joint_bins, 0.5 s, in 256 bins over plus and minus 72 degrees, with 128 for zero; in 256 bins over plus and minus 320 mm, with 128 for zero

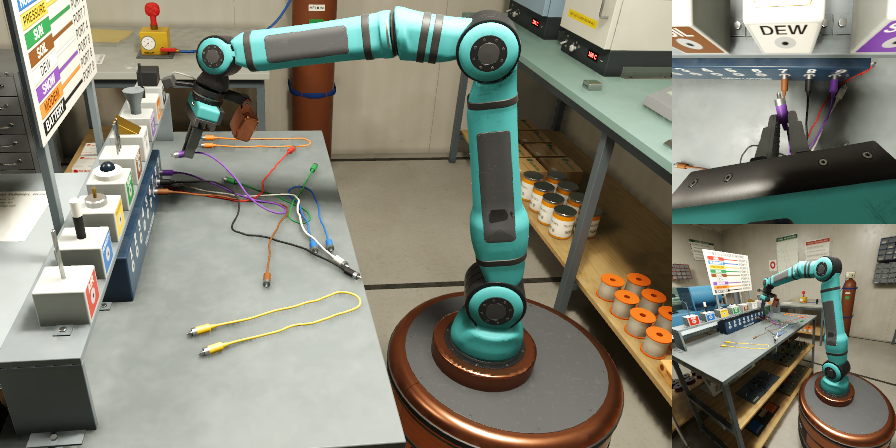R joints 15 6 95 13 60 144, 778 -147 952, 36 11 -93, 27 -96 -1, 13. Base. Camera 594 1147 1521, -10 -86 -51, -99 10 4

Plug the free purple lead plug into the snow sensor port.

135 137 113 123 131 141 0 128 128 128
